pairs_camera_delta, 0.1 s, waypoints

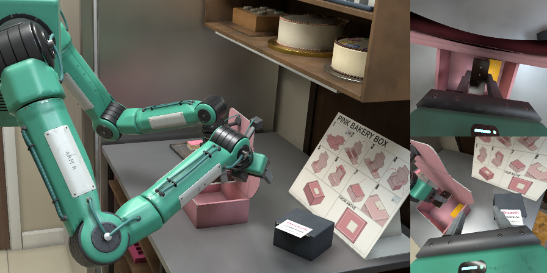R 129 100 1487, 36 39 85, 87 20 -46, 66. L 46 114 1703, 14 90 41, 34 34 -88, 37. Base. Camera 794, 5 -94 -34

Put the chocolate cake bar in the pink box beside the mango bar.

R: position x=+0 y=+0 z=+0 rotation rx=-0.1 ry=+0.1 rz=+0.0 | L: position x=-4 y=+45 z=+20 grip=-1 | base forward=+0 left=+0 turn_left=+0.0
